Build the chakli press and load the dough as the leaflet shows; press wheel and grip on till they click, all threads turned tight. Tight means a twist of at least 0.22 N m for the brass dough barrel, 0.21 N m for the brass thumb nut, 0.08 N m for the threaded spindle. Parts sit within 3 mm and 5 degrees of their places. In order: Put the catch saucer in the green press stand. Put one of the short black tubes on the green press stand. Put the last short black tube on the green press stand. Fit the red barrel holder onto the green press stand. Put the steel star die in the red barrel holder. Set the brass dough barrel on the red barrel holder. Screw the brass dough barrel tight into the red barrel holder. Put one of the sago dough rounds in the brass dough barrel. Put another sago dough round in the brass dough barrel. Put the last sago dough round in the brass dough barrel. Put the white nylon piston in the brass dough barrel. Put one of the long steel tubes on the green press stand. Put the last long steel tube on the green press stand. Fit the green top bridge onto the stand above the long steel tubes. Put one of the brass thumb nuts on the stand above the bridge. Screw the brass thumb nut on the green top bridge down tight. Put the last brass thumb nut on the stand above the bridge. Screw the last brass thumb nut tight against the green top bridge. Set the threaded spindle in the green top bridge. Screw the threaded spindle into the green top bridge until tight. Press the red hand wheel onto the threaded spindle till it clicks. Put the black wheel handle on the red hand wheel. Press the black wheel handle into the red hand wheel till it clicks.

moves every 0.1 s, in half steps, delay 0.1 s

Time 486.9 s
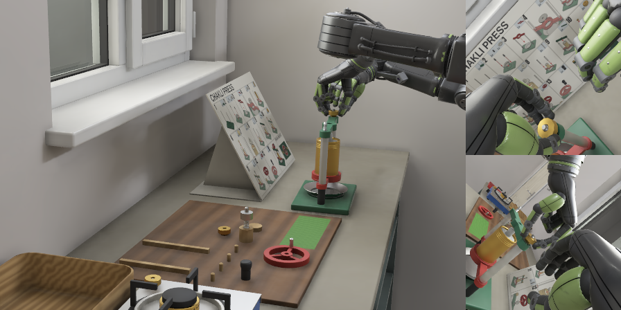C514 R576590753455580460463443427030t515525624i521569625m504570625r488570622l472572609e668579758 L567588726499600501584501445019t518474624i524441625m506440625r490460560l479460555e558531644

L499498496500604500500l500500498e472500430
L499498496500594500500
L499498496502584500500t497487497m500508497r500499498l500499498
L497498496502578500500
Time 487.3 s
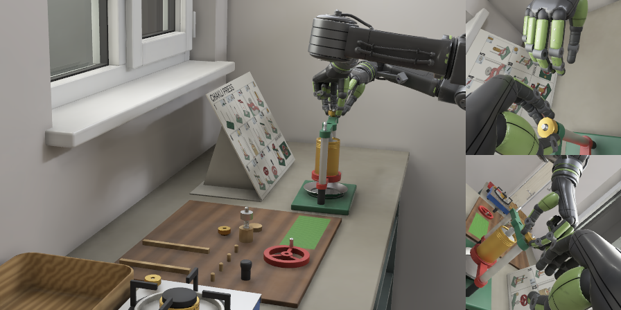C514 R576590753455580460463443427030t515525624i521569625m504570625r488570622l472572609e668579758 L567588726499600502524502403018t518473624i524440626m506439626r490459558l479460553e551531629

L497498496500574500500
L497498496500574500500r499498499l500499499
L497498496500576498500e504532522
L497498496500580498500
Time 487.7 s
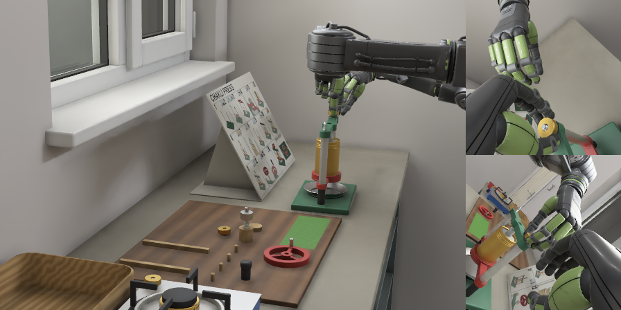C514 R576590753455580460463443426030t515525624i521569625m504570625r488570622l472572609e668579758 L567588726501600502469502405019t518473624i524440626m506439626r490458556l478458551e550538627

L497498496498588500500
L497498496500594500500
L497498496500594500500
L499500496498590500500t496487496i499508497
